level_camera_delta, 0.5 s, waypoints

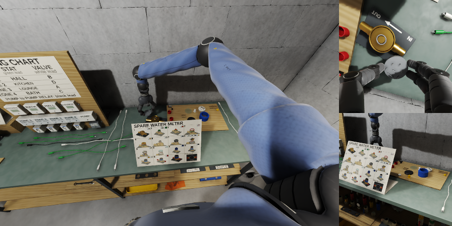R -183 732 715, 0 100 0, -93 0 -36, 55, tips 0 -39 176, 15 38 178, -15 39 178. Base. Head -16 46. Camera 825, 0 72 69, 100 0 0

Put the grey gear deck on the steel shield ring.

R522485483500495500486t500510498i500493499m500492498 B500500500 E501500
